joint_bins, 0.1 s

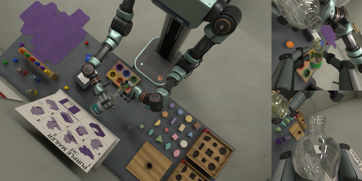R joints 36 -8 59 76 -68 -67, 672 55 279, 31 95 -9, 28 -1 96, 14, tips 0 -19 143, 12 13 144, -12 13 143. L joints 23 -3 95 53 -98 74, 550 27 251, 13 -83 -55, -62 -50 60, 30, tips 0 23 144, 12 -24 146, -12 -25 146. Torso joints 843. Base. Camera 659 202 1303, -13 -10 -99, -62 78 0

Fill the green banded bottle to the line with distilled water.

130 129 122 134 124 121 0 128 128 128 128 128 128 128 128 128 131 127 127 124 123 126 31 128 128 128 128 128 128 128 128 128 128 128 128 128
